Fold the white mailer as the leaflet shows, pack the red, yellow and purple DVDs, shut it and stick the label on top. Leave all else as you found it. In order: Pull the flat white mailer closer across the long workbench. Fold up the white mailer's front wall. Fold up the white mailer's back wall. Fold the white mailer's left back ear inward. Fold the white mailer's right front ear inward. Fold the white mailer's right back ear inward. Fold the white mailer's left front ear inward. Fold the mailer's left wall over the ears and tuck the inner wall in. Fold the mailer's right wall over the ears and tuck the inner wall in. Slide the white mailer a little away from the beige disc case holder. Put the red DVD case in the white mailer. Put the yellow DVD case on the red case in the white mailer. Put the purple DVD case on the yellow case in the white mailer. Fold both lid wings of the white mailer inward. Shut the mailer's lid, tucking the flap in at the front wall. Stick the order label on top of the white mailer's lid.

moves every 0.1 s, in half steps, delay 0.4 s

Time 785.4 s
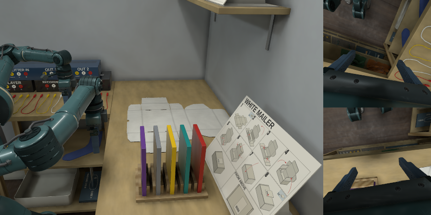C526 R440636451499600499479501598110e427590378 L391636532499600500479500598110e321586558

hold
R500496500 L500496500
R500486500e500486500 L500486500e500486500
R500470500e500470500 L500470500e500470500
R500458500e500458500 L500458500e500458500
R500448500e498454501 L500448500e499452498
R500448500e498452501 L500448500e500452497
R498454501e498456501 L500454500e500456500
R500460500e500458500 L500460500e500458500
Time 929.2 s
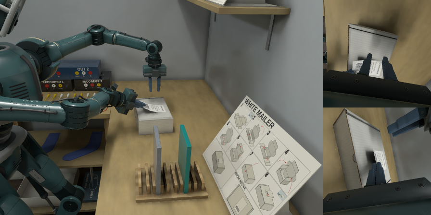C526 R477640538570545555549413508000e430597435 L490631564500600500598500517028e418566585

L499538466
L499530486
L499526498
R498500501500500500514 L498524501
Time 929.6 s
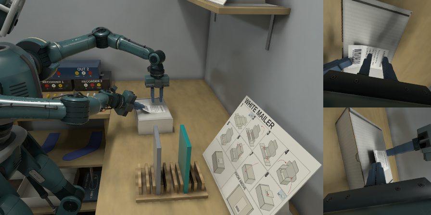C526 R476643538570545555549413508000e430595436 L493640547500600500598500517028e425568578

L498514501
hold
R498498501 L501510502
R499500498
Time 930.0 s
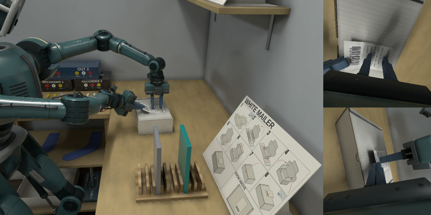C526 R476643538570546555549413509000e430595436 L493646544500600500598500517028e427571576

R485498496e503486498
R468494491501500502512e506476488
R469486471499500506500e512468469
R476482448497500512540e516466448
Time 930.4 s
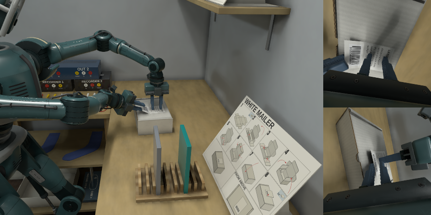C526 R475642538570545555549413509014e430595437 L493646544500600500598500517028e427572576

R488476427497500520534e516456424 Le500496497
R497472412497500522500e514448415 L498506501
R513470406496500525500 L487494500
R521470405495498526500 L476480498
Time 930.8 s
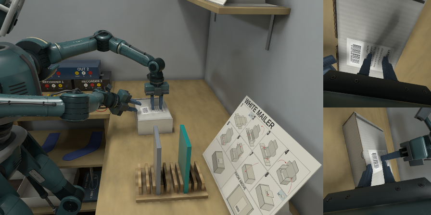C526 R470640534569547555551415509031e431591434 L493646544500600500598500517028e427572576

R529468404495498526500 L464478495
R530470403495500526500 L457488492
R533472403495500526500e480438430 L461504494
R534470405495500526500e477444435 L469512495
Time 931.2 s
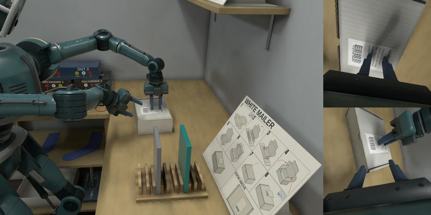C526 R470635515560559553565425511060e434581417 L491646544500600500598500517028e427571576

R534468405496500525500e475462436 L480520497
R529472411496500525500e477482442 L489526498
R517482442498500517500 L497518500
hold
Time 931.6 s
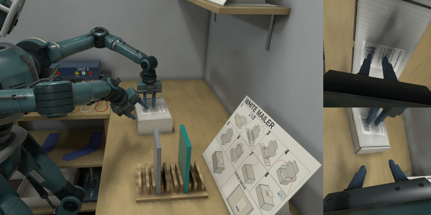C526 R477628495548572551577438514060e431568400 L483644543500600500598500517028e422569581

hold
hold
hold
L500478503
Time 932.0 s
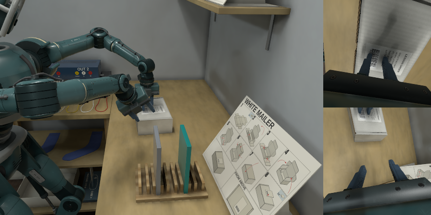C526 R482623480538578549585450515060e427563389 L482647542501600500598499517028e421570583

L499446506500502503540
L502420506498500501540e488468504
L502414506500500500536e487462502
L502408506
L500404507
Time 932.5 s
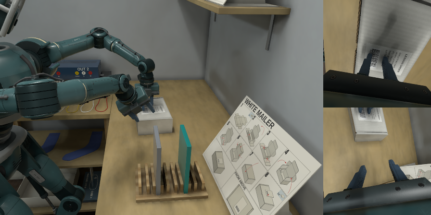C526 R482624481538579549585450515060e427563389 L481647542501600500598499517028e421569583

L500402507
L499408506
L500442503
L500478500
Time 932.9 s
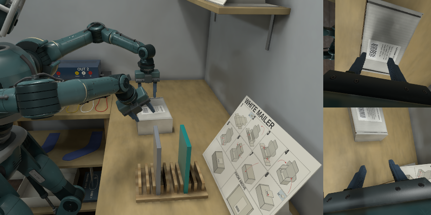C526 R482624481538579549585450515060e427563389 L482628544500600500599500517061e418562584

L500500500
hold
hold
hold
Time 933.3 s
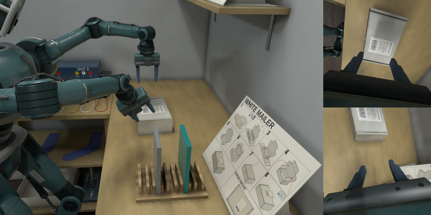C526 R482624481538579549585450515060e427563389 L482611545500600500599500517070e417558584

hold
hold
hold
hold
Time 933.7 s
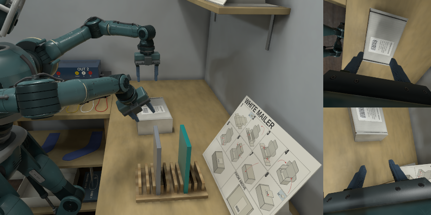C526 R482624481538579549585450515060e427563389 L481610545500600500599500517070e417558583

hold
hold
hold
hold
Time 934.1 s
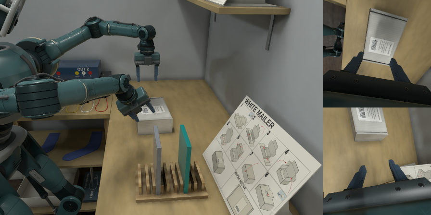C526 R482624481538579549585450515060e427563389 L481610545500600500599500517070e417558583

done
